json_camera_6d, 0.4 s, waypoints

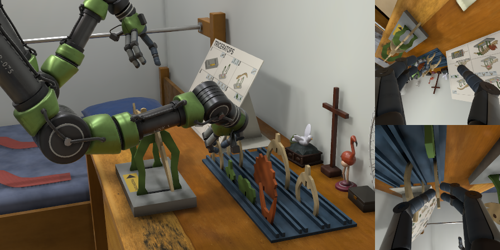R 86 52 1433, -16 50 85, -96 13 -25, 8, tips 0 -12 144, 12 13 145, -12 13 145. L -115 -187 1588, 38 92 -9, 47 -10 88, 79, tips 0 49 145, 12 -48 147, -12 -47 147. Base. Camera 593, -4 -95 -32
{"right": {"position": [0.086, 0.052, 1.433], "rotation": [0.235, 0.854, -0.464, -0.960, 0.127, -0.251], "gripper": 0.008, "thumb": [0.000, -0.012, 0.144], "index": [0.012, 0.013, 0.145], "middle": [-0.012, 0.013, 0.145]}, "left": {"position": [-0.115, -0.187, 1.588], "rotation": [-0.798, 0.379, 0.468, 0.465, -0.104, 0.879], "gripper": 0.079, "thumb": [0.000, 0.049, 0.145], "index": [0.012, -0.048, 0.147], "middle": [-0.012, -0.047, 0.147]}, "base": [0.000, 0.000, 0.000]}

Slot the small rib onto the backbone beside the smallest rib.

{"right": {"position": [0.086, 0.062, 1.436], "rotation": [0.234, 0.854, -0.464, -0.960, 0.127, -0.250], "gripper": 0.011, "thumb": [0.000, -0.013, 0.146], "index": [0.012, 0.013, 0.146], "middle": [-0.012, 0.013, 0.147]}, "left": {"position": [-0.115, -0.187, 1.588], "rotation": [-0.798, 0.380, 0.467, 0.466, -0.103, 0.879], "gripper": 0.080, "thumb": [0.000, 0.049, 0.145], "index": [0.012, -0.048, 0.147], "middle": [-0.012, -0.048, 0.147]}, "base": [0.000, 0.000, 0.000]}
